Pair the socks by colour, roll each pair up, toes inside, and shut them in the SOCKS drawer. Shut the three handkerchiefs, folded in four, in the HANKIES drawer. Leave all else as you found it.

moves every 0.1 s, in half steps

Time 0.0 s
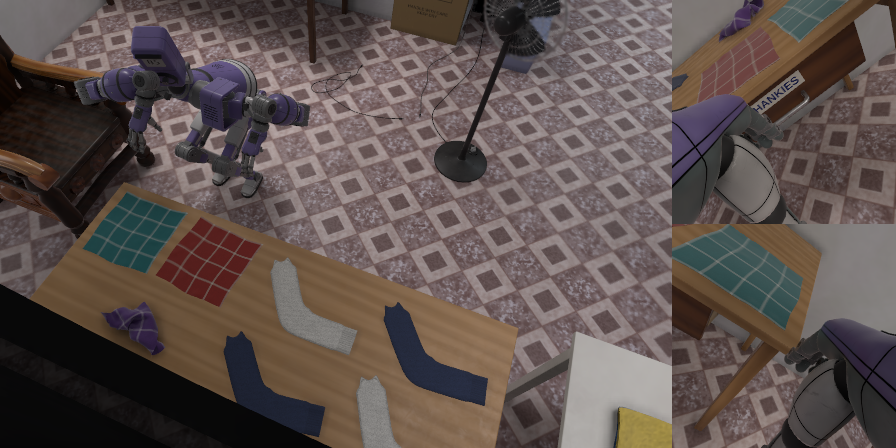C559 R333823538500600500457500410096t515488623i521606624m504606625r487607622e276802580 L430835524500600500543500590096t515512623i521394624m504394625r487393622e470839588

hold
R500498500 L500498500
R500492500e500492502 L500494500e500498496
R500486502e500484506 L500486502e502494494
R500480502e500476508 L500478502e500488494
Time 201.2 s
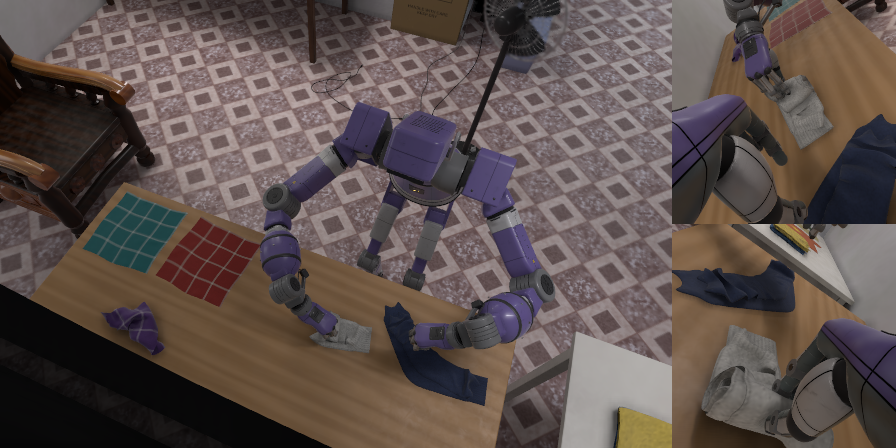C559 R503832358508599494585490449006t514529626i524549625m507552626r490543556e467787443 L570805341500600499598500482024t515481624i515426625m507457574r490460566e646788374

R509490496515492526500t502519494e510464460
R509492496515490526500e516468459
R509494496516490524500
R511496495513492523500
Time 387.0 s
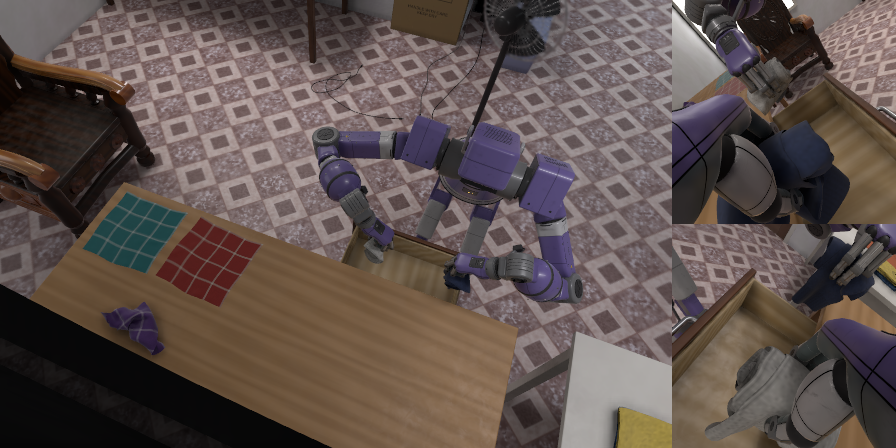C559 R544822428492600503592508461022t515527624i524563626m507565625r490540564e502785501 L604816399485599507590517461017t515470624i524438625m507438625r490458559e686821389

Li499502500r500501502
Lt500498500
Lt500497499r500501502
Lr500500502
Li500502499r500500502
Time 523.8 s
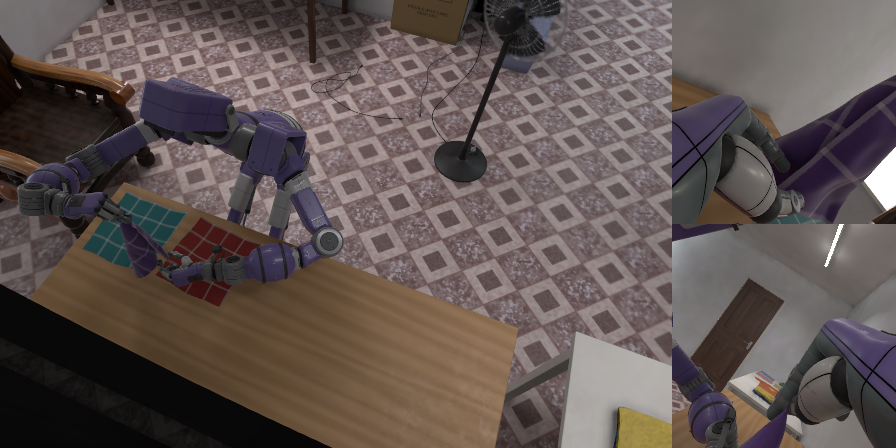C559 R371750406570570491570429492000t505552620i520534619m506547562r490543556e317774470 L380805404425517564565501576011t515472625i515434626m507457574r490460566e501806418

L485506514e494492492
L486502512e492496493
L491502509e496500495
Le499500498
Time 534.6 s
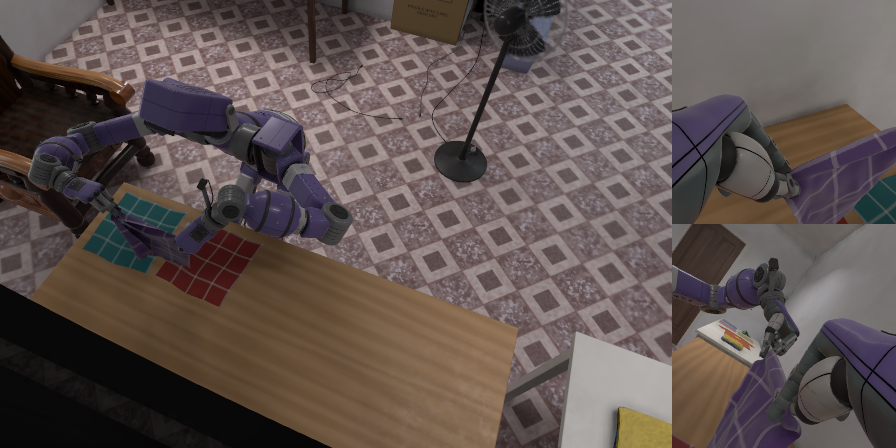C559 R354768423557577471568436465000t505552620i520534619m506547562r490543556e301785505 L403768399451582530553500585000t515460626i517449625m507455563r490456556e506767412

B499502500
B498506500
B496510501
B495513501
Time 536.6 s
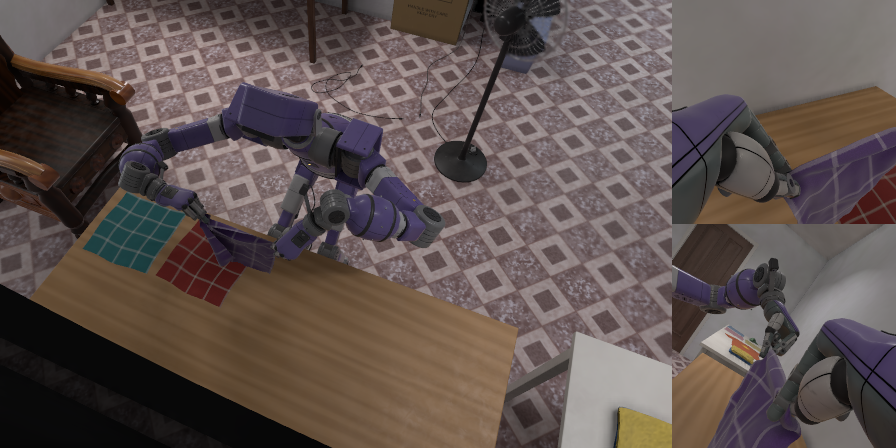C559 R420768418558577472569436466000t505552620i520534619m506547562r490543556e363785499 L470768395451582529551500586000t515460626i517449625m507455563r490456556e569767411

B485535502
B486534502
B487533502
B487531502
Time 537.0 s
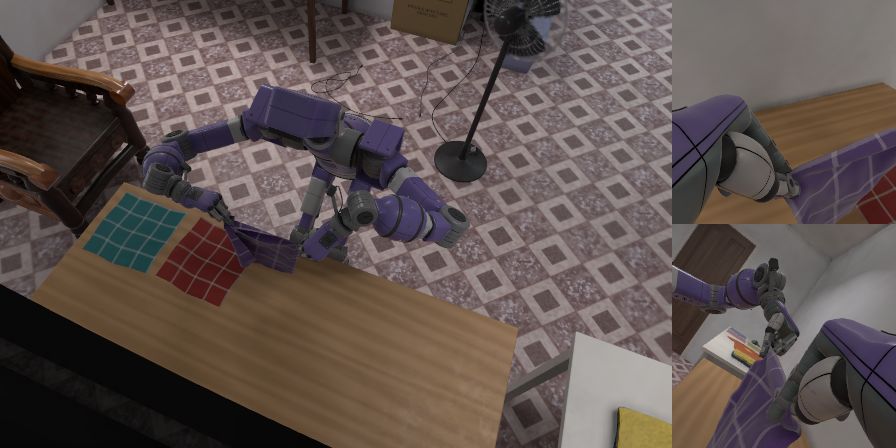C559 R437768416558577472569436467000t505552620i520534619m506547562r490543556e379785497 L487768395451582529550500586000t515460626i517449625m507455563r490456556e587767410

B488528502
B489526502
B490524501
B492521501
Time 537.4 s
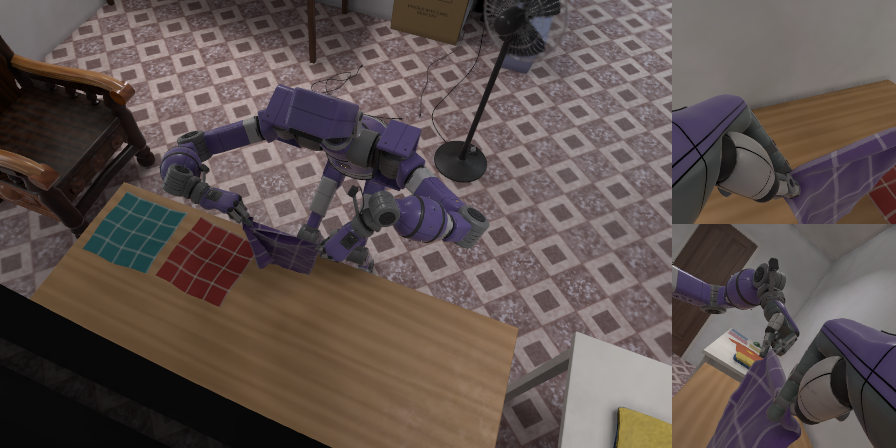C559 R449768416558577472569436467000t505552620i520534619m506547562r490543556e392785496 L499768394450582528550500587000t515460626i517449625m507455563r490456556e600767411

B493517501
B494514501
B496511501
B497508500
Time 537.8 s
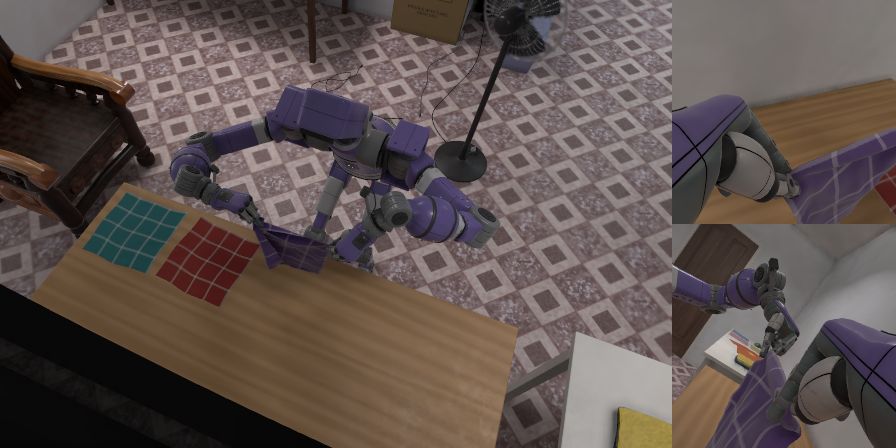C559 R456768415558577473569436467000t505552620i520534619m506547562r490543556e399785495 L506768394450582528550500587000t515460626i517449625m507455563r490456556e607767411

hold
hold
hold
hold
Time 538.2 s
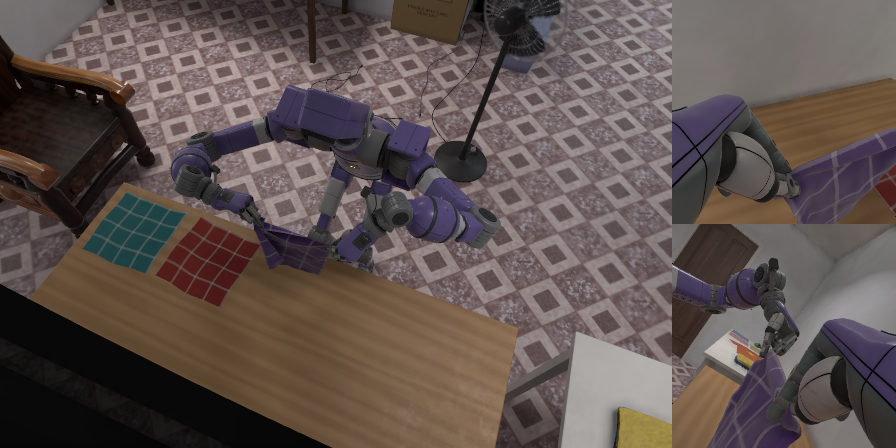C559 R456768416558577473569436467000t505552620i520534619m506547562r490543556e400785496 L506768394450582528550500587000t515460626i517449625m507455563r490456556e608767410

hold
hold
hold
hold
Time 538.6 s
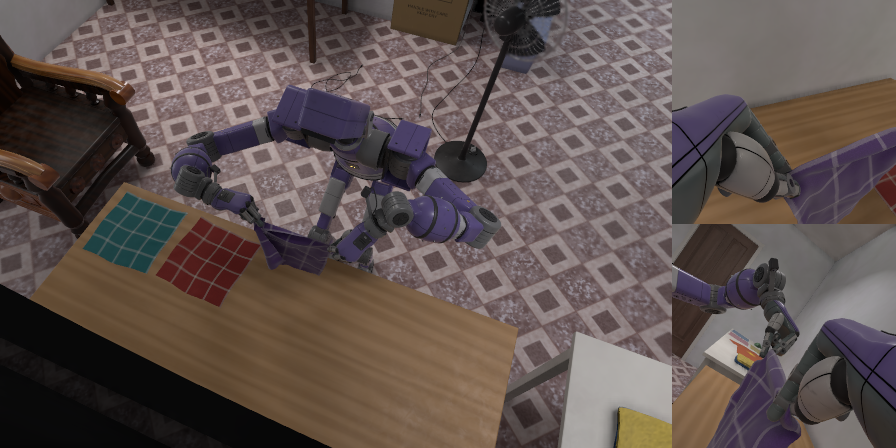C559 R456768416558577473569436467000t505552620i520534619m506547562r490543556e400785496 L506768394450582528550500587000t515460626i517449625m507455563r490456556e608767410

hold
hold
L500500500
hold
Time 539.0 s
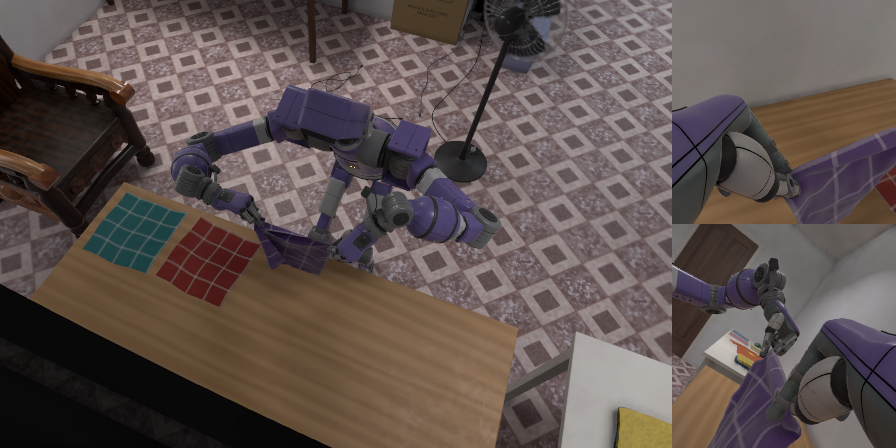C559 R456768416558577473569436467000t505552620i520534619m506547562r490543556e400785496 L506768394450582528550500587000t515460626i517449625m507455563r490456556e608767410

hold
hold
hold
hold
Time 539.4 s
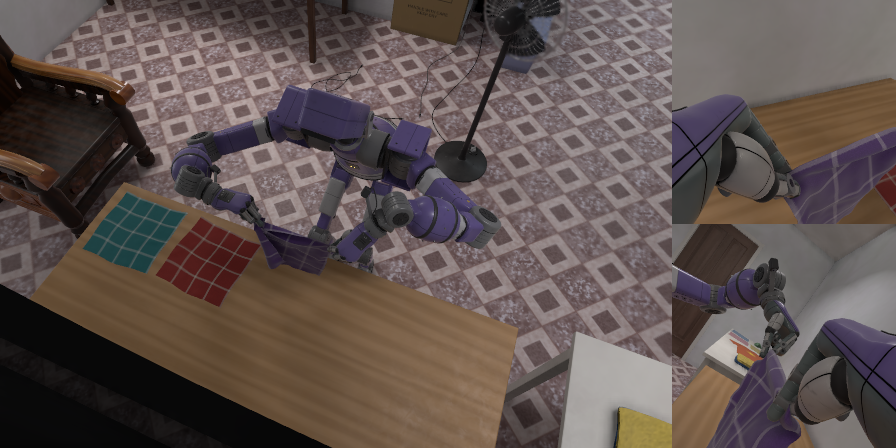C559 R456768416558577473569436467000t505552620i520534619m506547562r490543556e400785496 L506768394450582528550500587000t515460626i517449625m507455563r490456556e608767410

hold
hold
hold
hold
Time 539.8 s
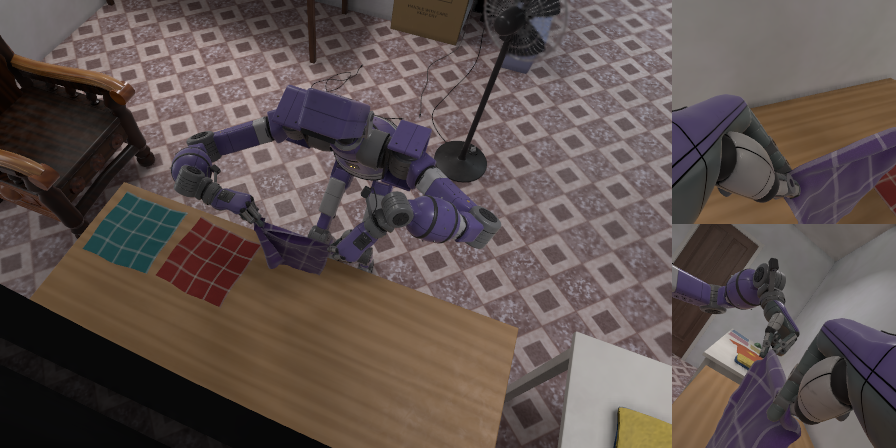C559 R456768416558577473569436467000t505552620i520534619m506547562r490543556e400785496 L506768394450582528550500587000t515460626i517449625m507455563r490456556e608767410

hold
hold
hold
hold
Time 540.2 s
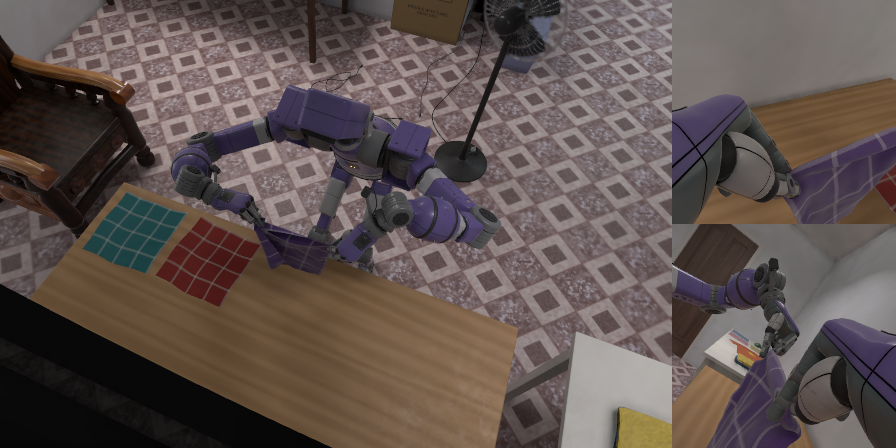C559 R456768416558577473569436467000t505552620i520534619m506547562r490543556e400785496 L506768394450582528550500587000t515460626i517449625m507455563r490456556e608767410

R496500491500504500500 L495500489498500501500
R490500478500508500500 L490500478496502500500
R485500465500512500500 L483500466494504501500
R479500457500516500500 L478500455492504501500
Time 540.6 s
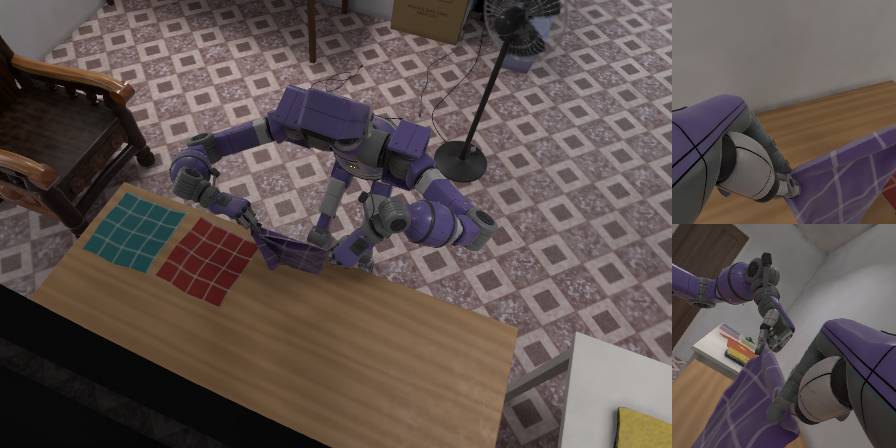C559 R453768410556577469567436463000t505552620i520534619m506547562r490543556e400785494 L503768388451583526551504586000t515460626i517449625m507455563r490456556e606767409

R475500450500520500500 L475500448490504502500
R476500445500522500500 L473500444489504500500
R475500443500524500500 L473500444489504500500
R473500444498524501500e502488486 L470500443488504503500
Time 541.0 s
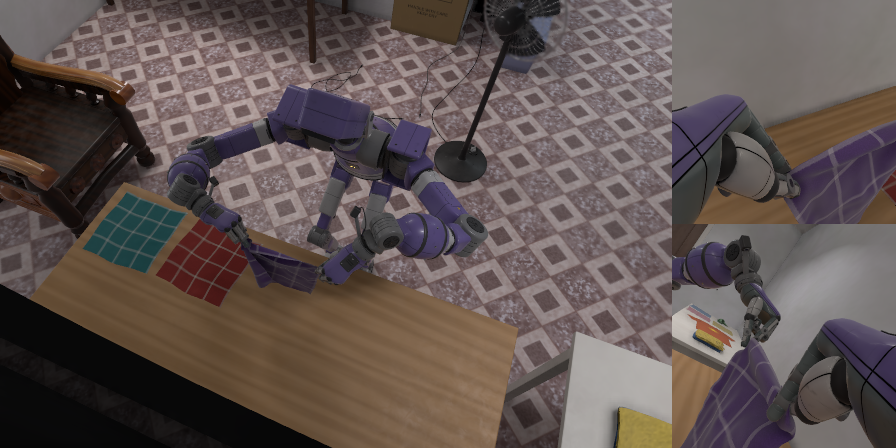C559 R448769397551577460560436452000t505552620i520534619m506547562r490543556e402784489 L497768376451584522555510583000t515460626i517449625m507455563r490456556e598768405

R474500446498522501500e502486486 L472500442488504503500
R476500445498522501500 L473502444487504501500
R475502443501524502500 L473502444487504501500e471498489
R473502444501526502500 L473504444487504501500
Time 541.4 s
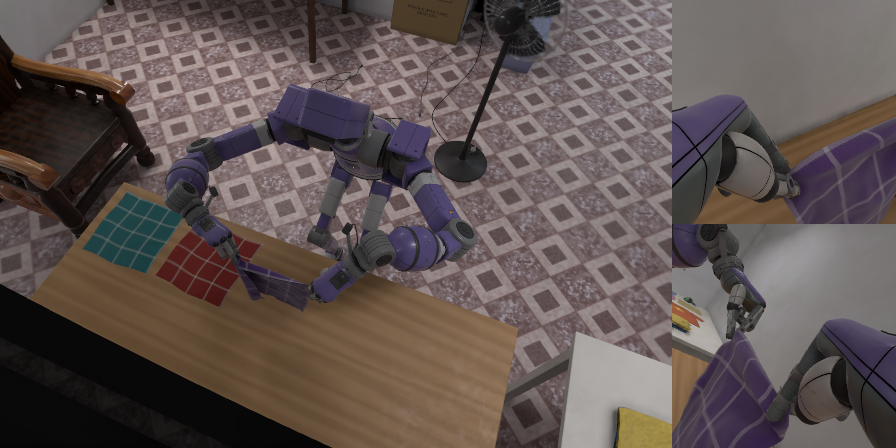C559 R442769385543577453551436442000t505552620i520535619m506547562r490543556e403781485 L491768363451586516557518580000t515460626i517449625m507455563r490456556e591768401

R476508445501528502500 L473508444485502500500
R476516447501530502500 L474518446485502500500
R476520447501528502500 L475520448483502501500
R476524447501528502500 L475522448483502501500
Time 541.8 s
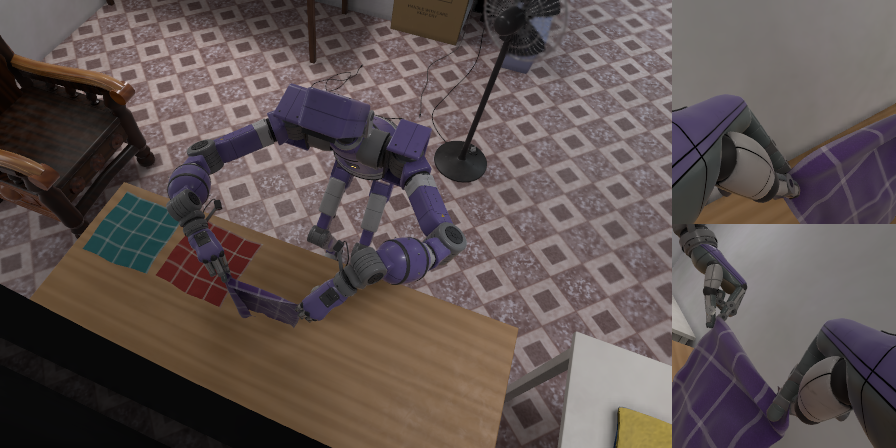C559 R436772372531578446539438432000t505552620i520535619m506547562r490543556e404780481 L485772351451587507559527576000t515460626i517449625m507455563r490456556e583770399

R477524449501526502500 L477524449486502502500
R480524456501522502500 L480524456487502501500
R485520467500518500500 L485520467489502500500
R490514478500514500500 L488514479
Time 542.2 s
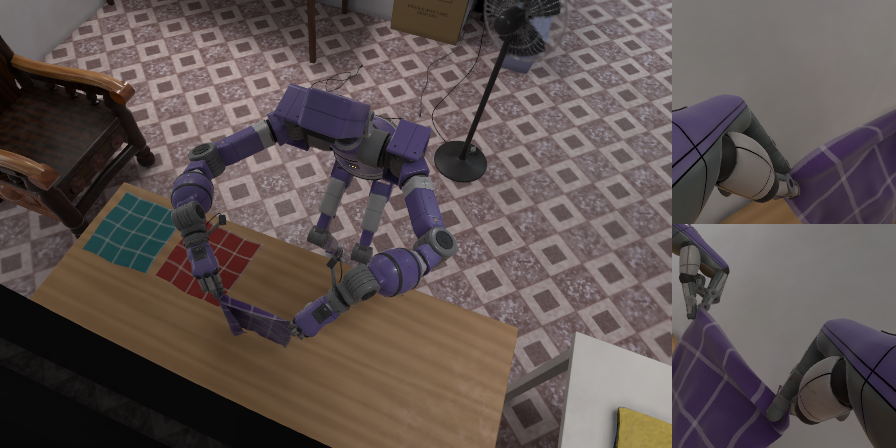C559 R432777364523579443528438427000t505552620i520535619m506547562r490543556e406780478 L481777342451587501561533572000t515460626i517449625m507455563r490456556e577773397

R495506489 L495506489496500500500
R498502496 L498502496
hold
hold
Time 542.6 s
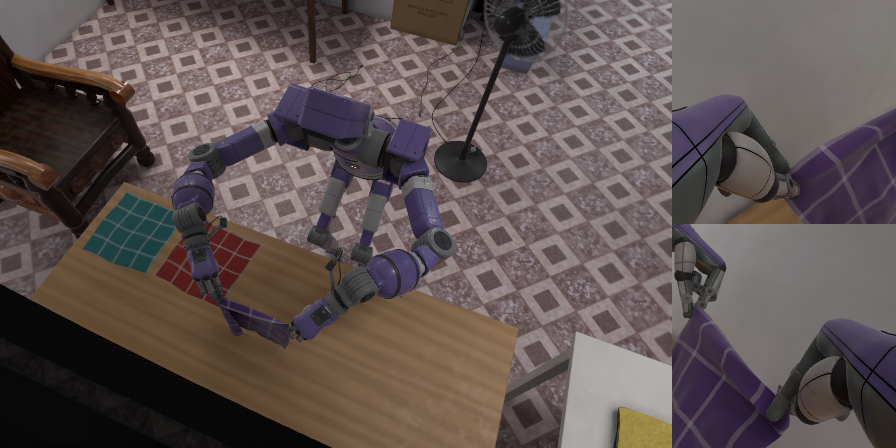C559 R432778363521579442527438426000t505552620i520535619m506547562r490543556e407780477 L481778341451587500561534572000t515460626i517449625m507455563r490456556e576773397

hold
hold
R498500501
R498502501500502500500
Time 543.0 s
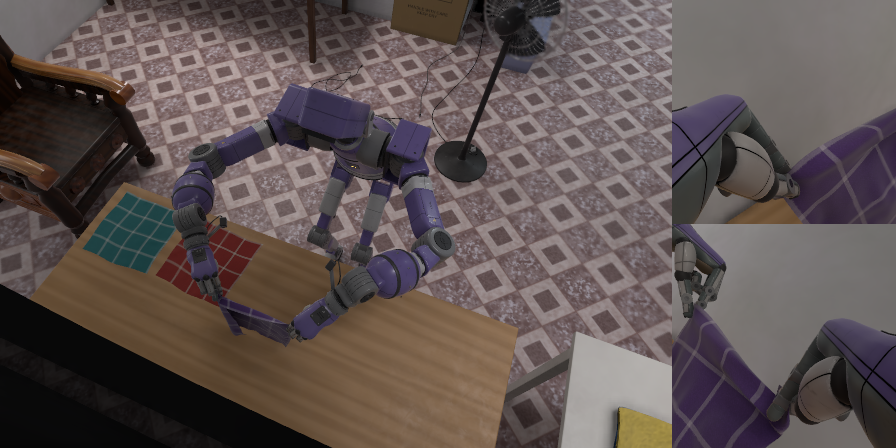C559 R431778363521579442527438426000t505552620i520535619m506547562r490543556e407780477 L481778341451587500561534572000t515460626i517449625m507455563r490456556e576773397

hold
hold
hold
hold
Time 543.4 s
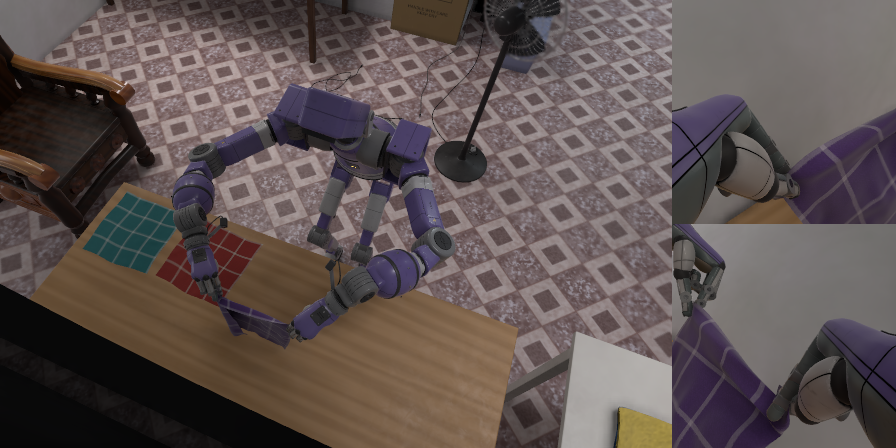C559 R431778363521579442526438426000t505552620i520535619m506547562r490543556e406780477 L481778341451587500561534572000t515460626i517449625m507455563r490456556e576773397

hold
hold
hold
hold
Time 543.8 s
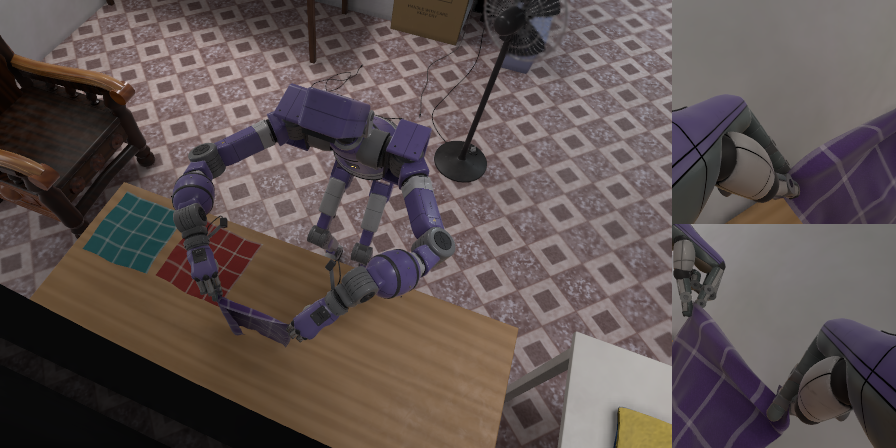C559 R431778363521579442526438426000t505552620i520535619m506547562r490543556e406780477 L481778341451587500561534572000t515460626i517449625m507455563r490456556e576773397

hold
hold
hold
hold
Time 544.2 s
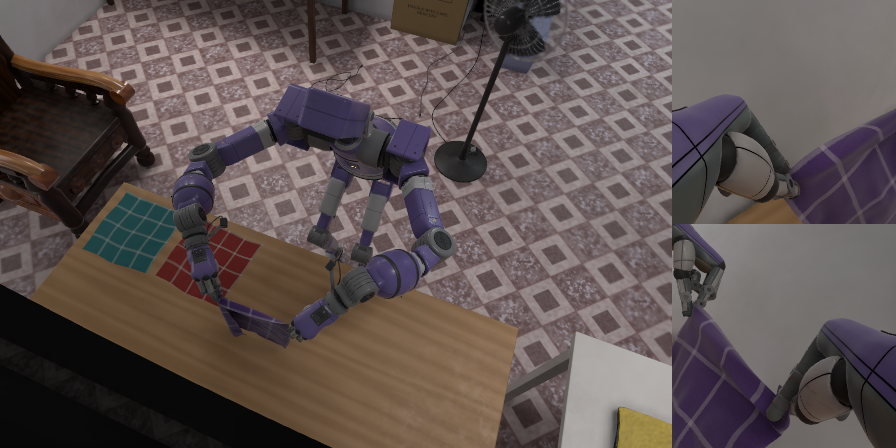C559 R431778363521579442526438426000t505552620i520535619m506547562r490543556e406780477 L481778341451587500561534572000t515460626i517449625m507455563r490456556e576773397

R502506504e494494507 L502506505
R504514509500502500500e491498515 L505514511498500501500e519504503
R507520516500504500500 L508522514496502502500
R509528520501504502500 L511526519494502501500
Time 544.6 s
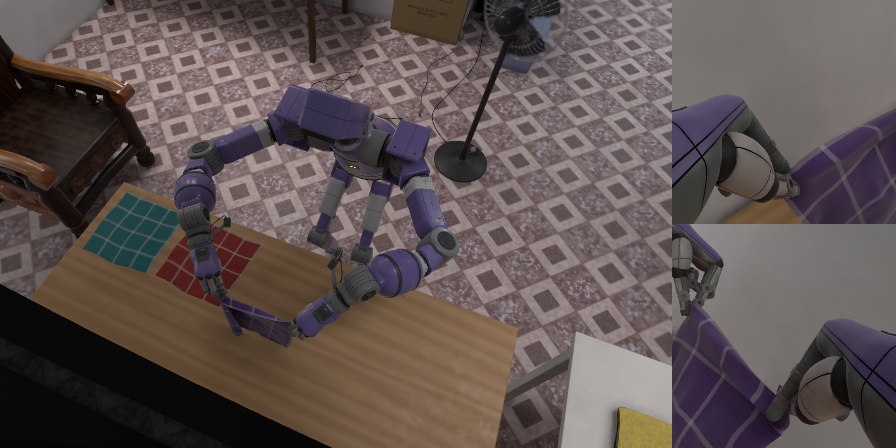C559 R432782365520579442525438425000t505552620i520535619m506547562r490543556e405780480 L482781344451587498561536570000t515460626i517450625m507455563r490456556e579775398

R511536524501506502500 L511538526492502501500
R510538528500508500500 L512540527492502501500
R513540529500506500500 L513540529492502501500
R515538528500506500500 L513538529492502501500
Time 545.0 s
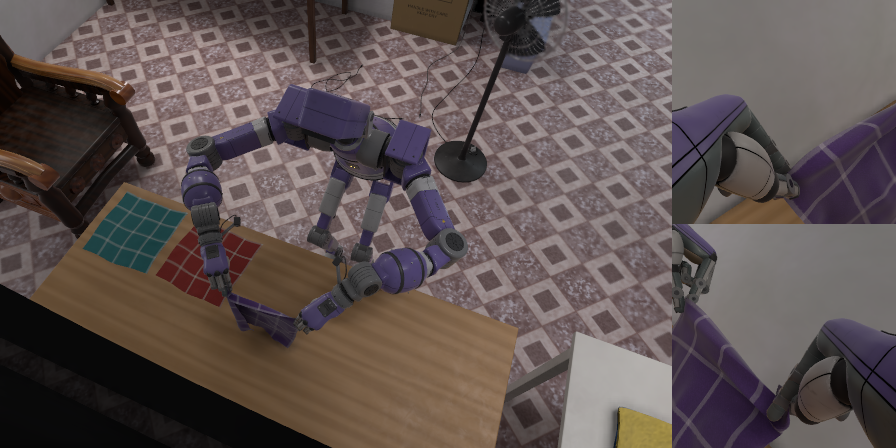C559 R435790371516579441522439424000t505552620i520535619m506547562r490543556e402783487 L484790350450586493561541567000t515460626i517450625m507455563r490456556e587780400

R516538530 L516538530494502501500
R514536531502504499500 L516536532496502502500
R514536531502504499500 L515536533496502502500
R514536531503504501500 L515536533495502502500
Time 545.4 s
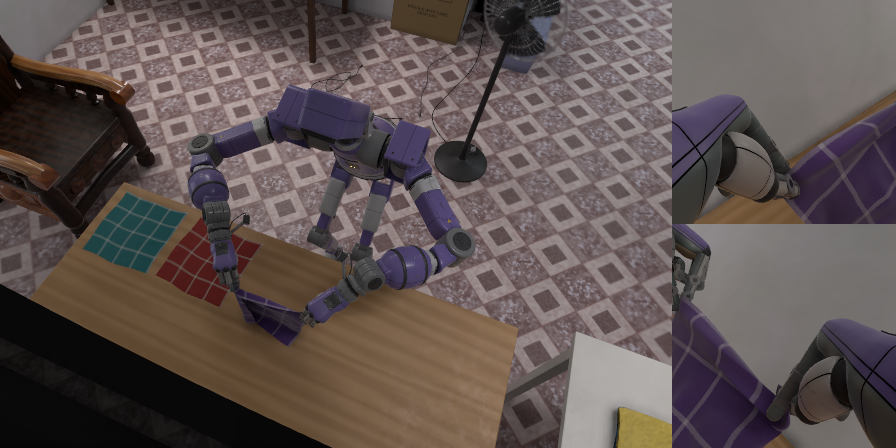C559 R438798378514579441519439423000t505552620i520535619m506547562r490543556e401787493 L488798356449585490562545565000t515460626i517450625m507455563r490456556e594785404

R516536532503504501500 L515536533495502502500
R516534532 L516534532495502502500e530510517
R517534534502502499500 L516534532494502501500
R515532535502504499500 L515534535496502500500
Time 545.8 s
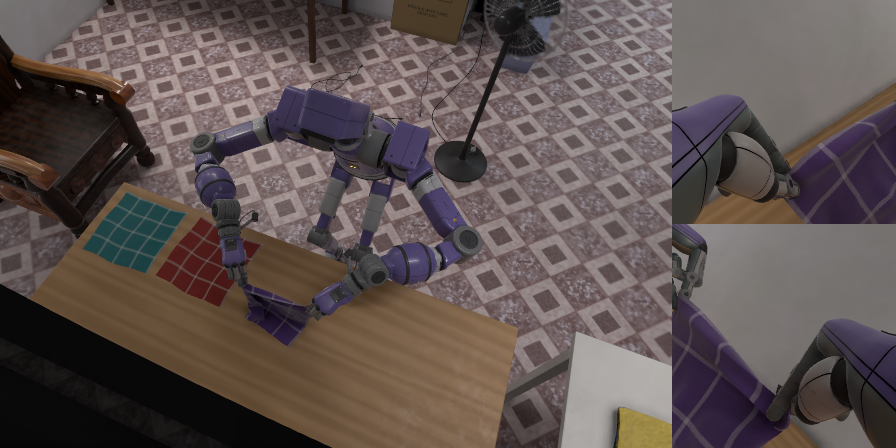C559 R442805385513580441517440422000t505552620i520535619m506547562r490543556e401792499 L491805364447584487562549562000t514460626i517450625m507455563r490456556e601788408

R515534533501504502500 L515534535496502502500
R516534532501504502500 L517534534496502502500
R516534532502504499500 L516534532495502502500
R515532533502504499500e501512526 L515534533495502502500
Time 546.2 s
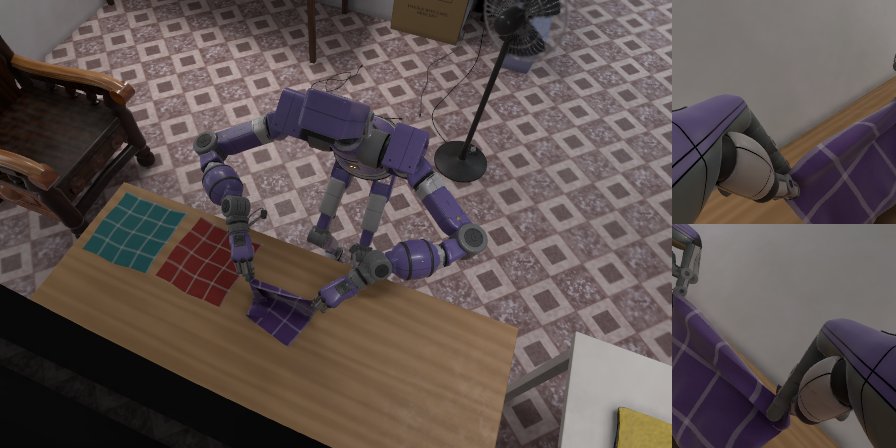C559 R445813392511581442515441421000t505552620i520535619m506547562r490543556e401797505 L495813371446583484562552559000t514461626i517450625m507455563r490456556e607792413

R515534533503502501500 L515534535496502502500
R515536533503502501500 L517536534496502502500
R516534532 L516536532495502502500
R516536532500504500500 L515536533494500501500
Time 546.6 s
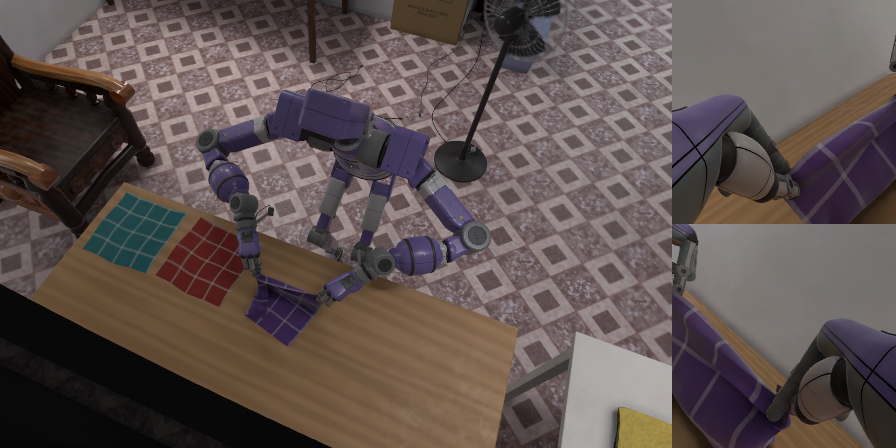C559 R449820400510581442514442420000t505552620i520535619m506547562r490543556e402800511 L498820378445581481562555556000t514461626i517450625m507455563r490456556e612796418

R515536533 L515536533494500501500
R515536533503502501500 L516538532495500502500
R516536532503502501500 L517538534495502502500
R516534532500504500500 L515534533495502502500
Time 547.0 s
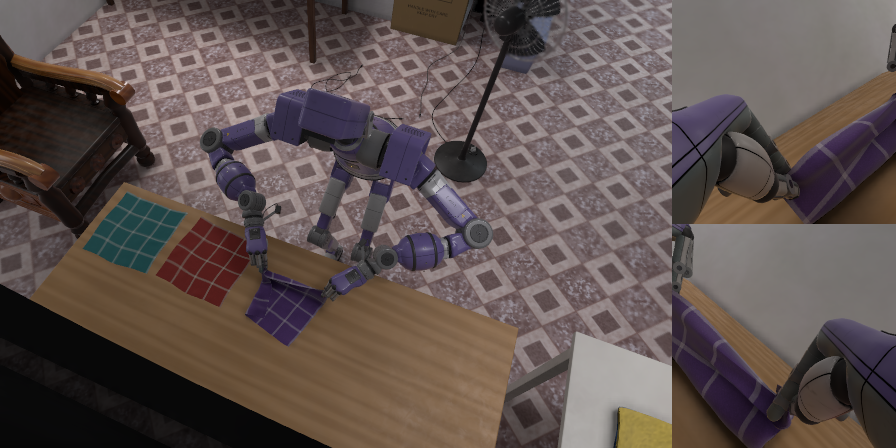C559 R452828407508582443512442419000t505552620i520535619m506547562r490543556e404804517 L501828386443579478561558553000t514461626i517450625m507455563r490456556e616801425

R515532533 L515532535495500502500
R515530535503502501500 L516530537495500502500
R518526536503502501500 L518526536e518508531
R518522536 L518522536498500501500e519502529
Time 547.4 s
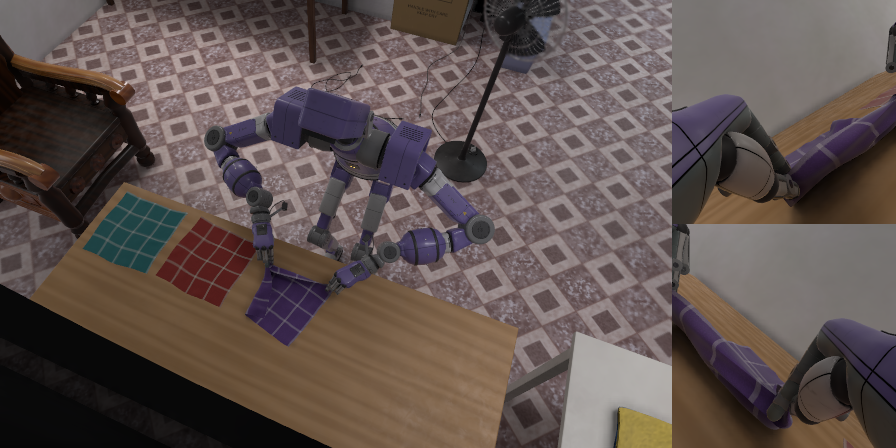C559 R456834415507582443511443419000t505552620i520535619m506547562r490543556e406807523 L505834393442578475560561551000t514461626i517450625m507455563r490456556e620805432

R518520540 L520522539
R519518542 L519518542
R517514538 L517514538
R517512534 L517512534
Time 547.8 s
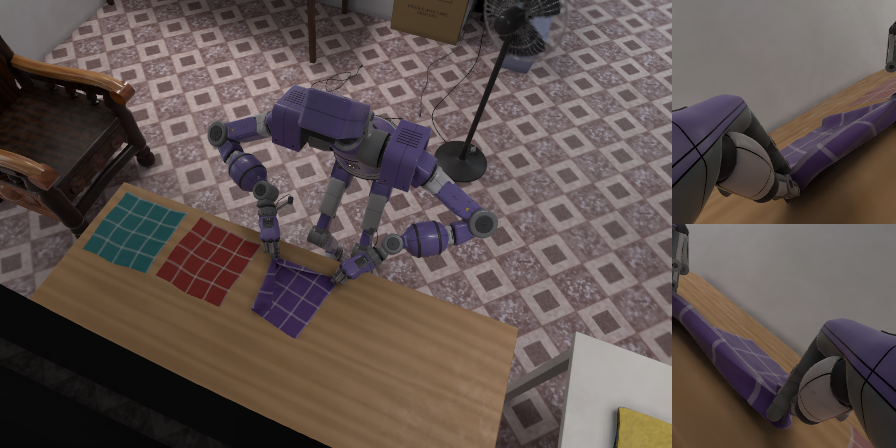C559 R460838423507582443511443419000t505552620i520535619m506547562r490543556e408808530 L509838402442578475560561551000t514461626i517450625m507455563r490456556e624805439

R514510527e501496517 L514508527
R509506520 L509506520
R505502511 L505504511
L502500504
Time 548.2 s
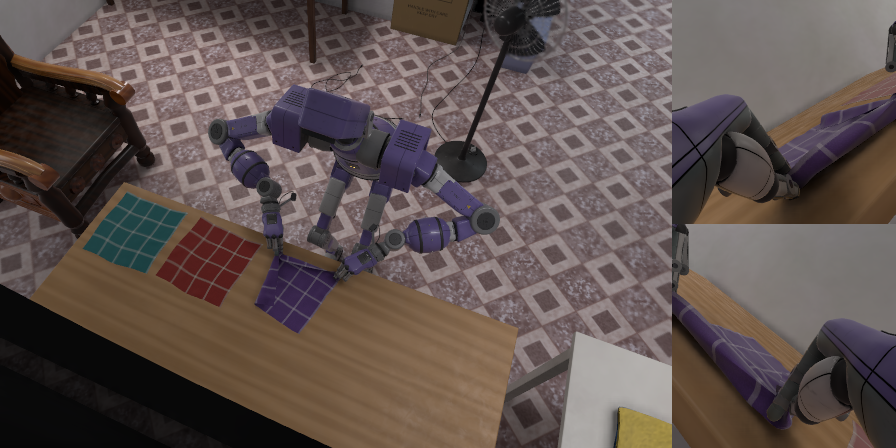C559 R462839427507582443510443419000t505552620i520535619m506547562r490543556e408807533 L511839406442578475560561551000t514461626i517450625m507455563r490456556e627805442

hold
hold
Ri500501501 L500502500498500501500
Rt510498502i499509504m500498503r500499502 L500502500496500502500
Rt507484504i497525508m500497508r500498506 L500502500496500502500
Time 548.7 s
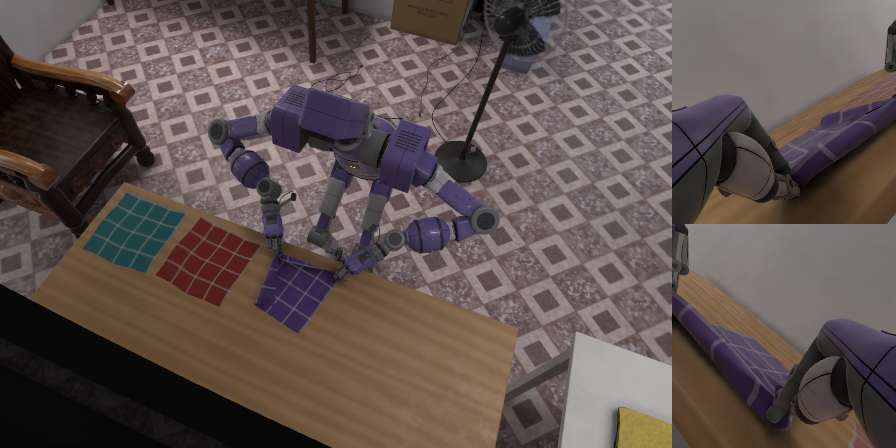C559 R462839427507582443511443419000t505552620i519533618m506547563r490542556e408807533 L511839406442577474560562550000t514461626i517450625m507455563r490456556e627806443

Rt509474504i497531508m500495509r500499507 L503502501496500502500
Rt510474503i496529504m500498509r500500507 L503502501495500502500
Rt514475503i495530502m500500505r500499505 L503504501492500501500
Rt505490500i497513500 L501504502492500501500
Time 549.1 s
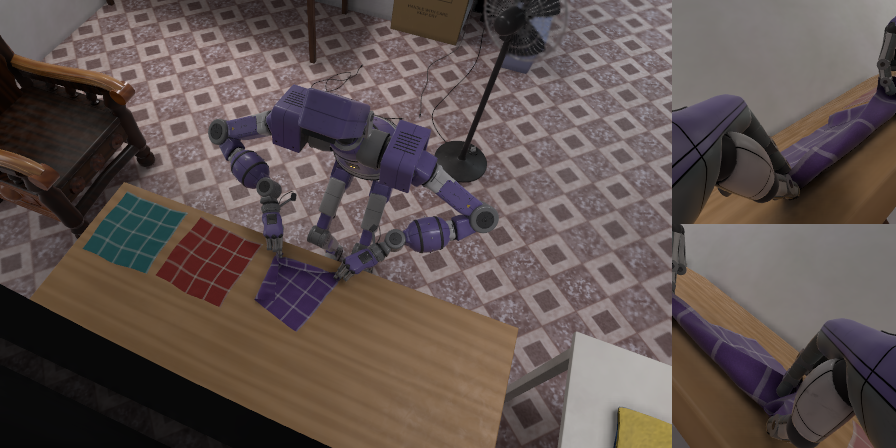C559 R461839427507582443511443419013t514527624i515567625m506543573r490541565e408807533 L511840406441575471559565547000t514461626i517450625m507455563r490456556e627808446

Rt502496500i499503500 L501504502495500502500
Rt500497501i500496501 L500504500495500502500
Ri501496500 L500502500493500503500
L501504502493500503500
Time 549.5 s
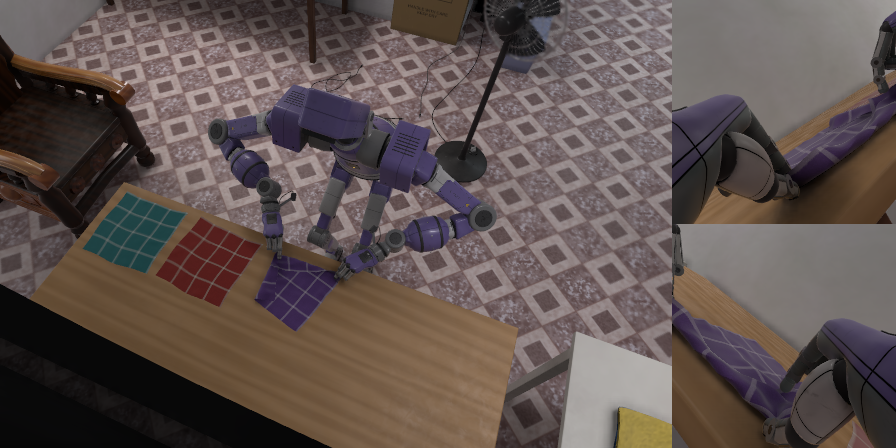C559 R461839427507582443511443419017t516525624i515570626m506543574r490540566e408807533 L511840406439572467558569544000t514461626i517450625m507455563r490456556e627811449

R500502500
Rt500497501 L500504500496500502500e499506507
hold
hold
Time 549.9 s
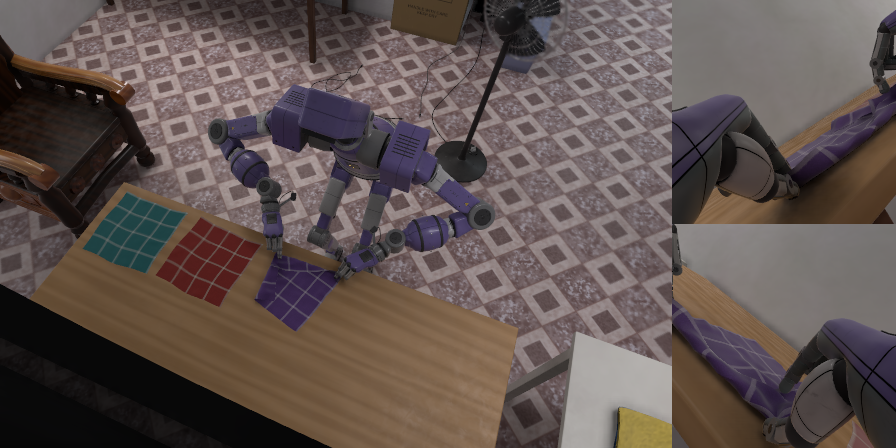C559 R461839427507582443511443419016t516525624i515569625m506543574r490540566e408807533 L511840406438570465557571542000t514460626i517450625m507455563r490456556e627812451

hold
Rt499496501
L500506500
Re503498503 Le496504511
R500504500e506494504 Le494502516
Re510492507 Le493498518
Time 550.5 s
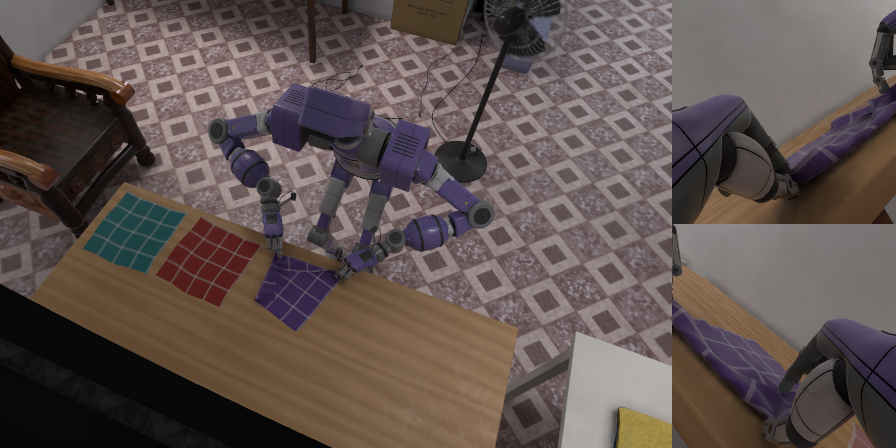C559 R462839427507582443511443419016t515525625i515569625m506543574r490540566e408806533 L511840406438570465557571542000t514460626i517450625m507455563r490456556e626812453

Rt499496500e511490506 Le490498522
Re514486507 Le487498525
R500506500e514484507 Le486496528
Re517484508 Le483496531
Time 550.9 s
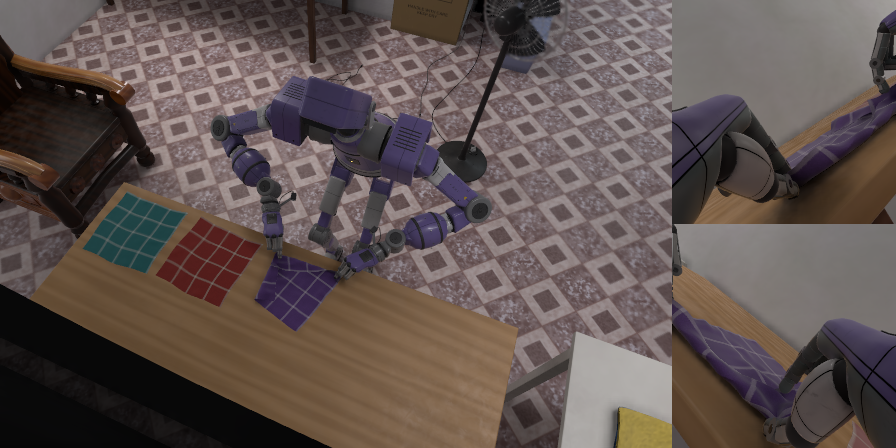C559 R462839427507582443511443419016t515525624i515569625m506543574r490540566e411803534 L511840406438570465557571542000t514460626i517450625m507455563r490456556e624811458

Re517484508 Le481496535
Re518484507 Le480496538
Rt499495501e518484507 Le476496539
Re521484508 Le474496540
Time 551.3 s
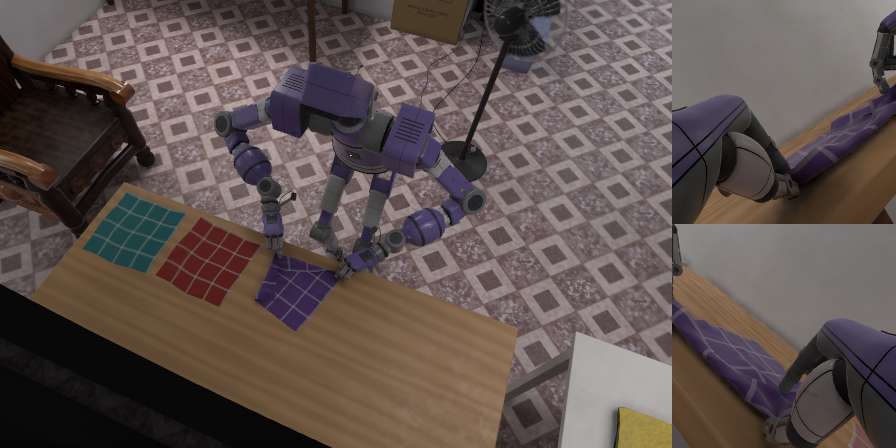C559 R462839427507582443511443419015t515526624i515569625m506543574r490540566e415799536 L511840406438570465557571542000t514460626i517450625m507455563r490456556e620810466

Rt499494501e521482508 Le470494542
R497504499e520484506 Le471494537
Re518488505 Le474496531
R498502501e512492503 L500504500e481496522
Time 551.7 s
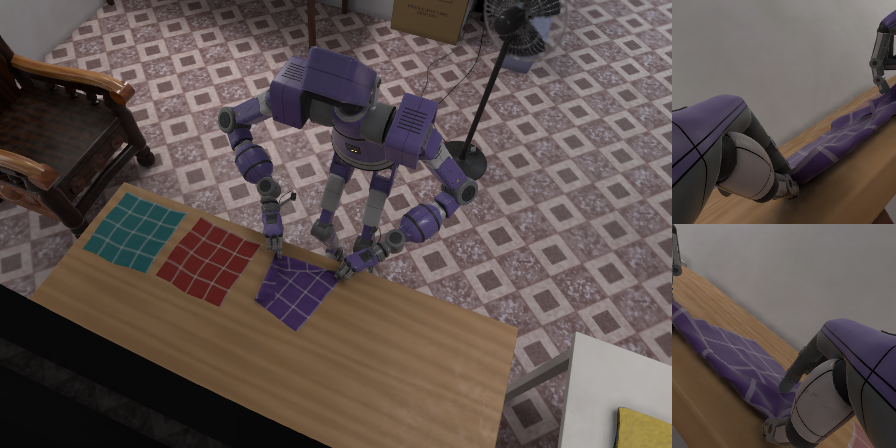C559 R461839427507582443511443419016t515525624i515569625m506543574r490540566e419796537 L511840406438570465557571542000t514460626i517450625m507455563r490456556e614808475

Re510494502 Le487496515
R499502498 L499502498
hold
hold
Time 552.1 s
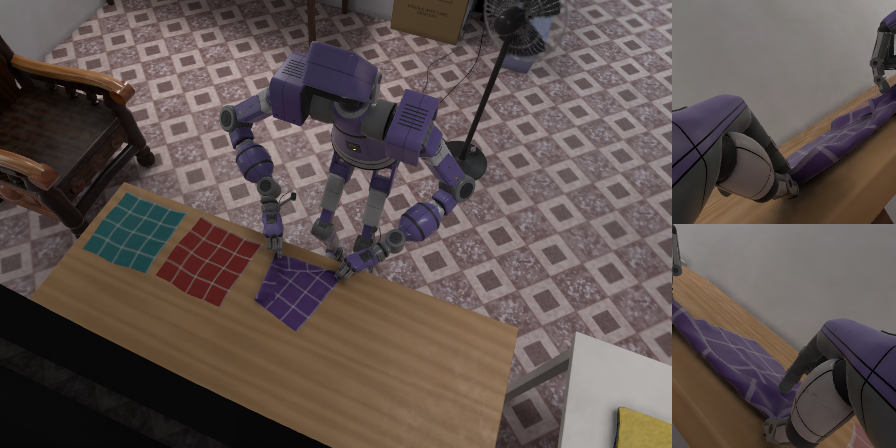C559 R462839427507582443510443418015t515525624i515569625m506543574r490540566e420795538 L511840406438570465557571542000t514460626i517450625m507455563r490456556e612808476

hold
R498492495503506501500t500498500
R497482493507510501500t500504499i500497499
R495472489511514500500t501510498i501492499m500500497r500500497
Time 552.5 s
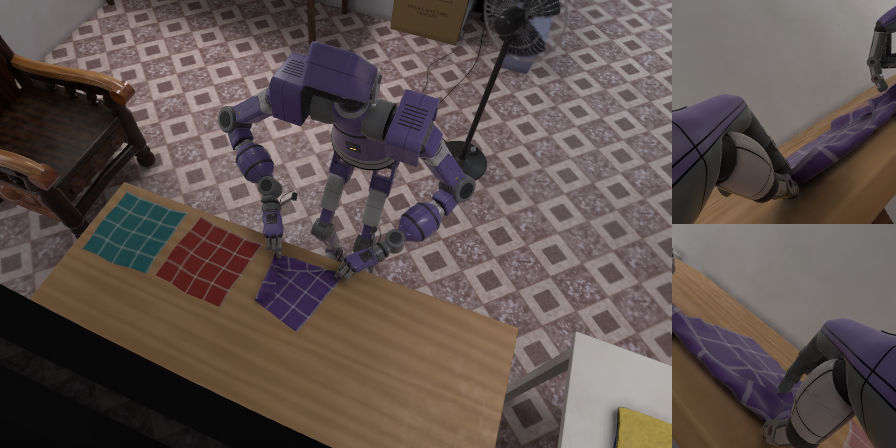C559 R461837427505584446507445417016t515525624i515568625m506543574r490540566e419794536 L511840406438570465557571542000t514460626i517450625m507455563r490456556e612808476

R496470486515518500500t501514497i501489498
R495474485519520498500t500498501i499502501m500500501r500500501
R497482484521522497500i499505502
R497488484521524497500e507514451
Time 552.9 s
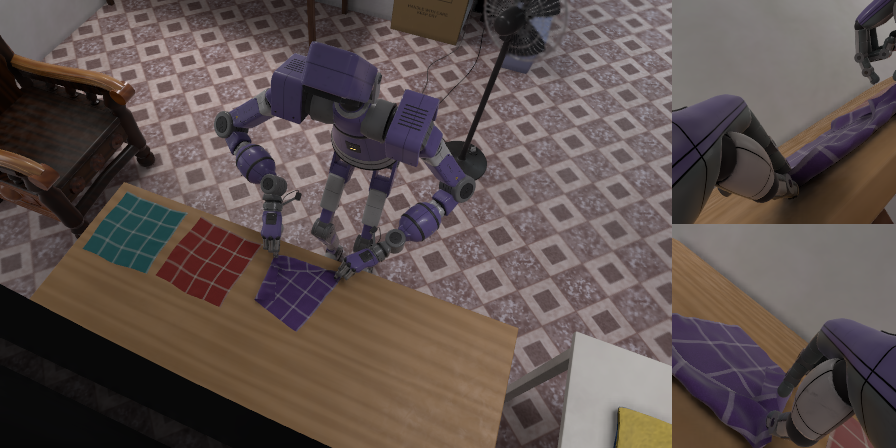C559 R460832424498590457494457410010t515529624i515565625m506543573r490540565e417794528 L511840406438570465557571542000t514460626i517450625m507455563r490456556e612808476

R498490481520526496500i500501500
R500492480520524496500
R500494480520524496500
R498494481522526495500
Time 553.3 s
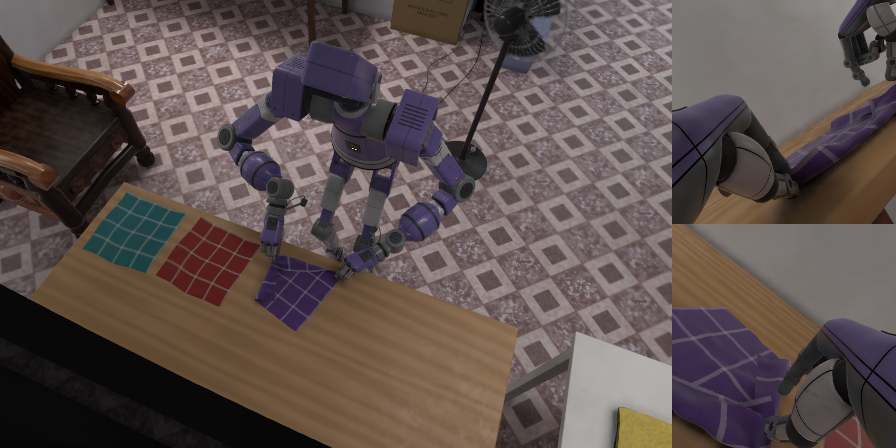C559 R459831421495596472475471408013t515527625i515566625m506543574r490540566e421799516 L511840406438571465557571542000t514460626i517450625m507455563r490456556e612808476

R498496481522526495500
R500496480521524497500
R500498480520524496500
R498506481519526494500
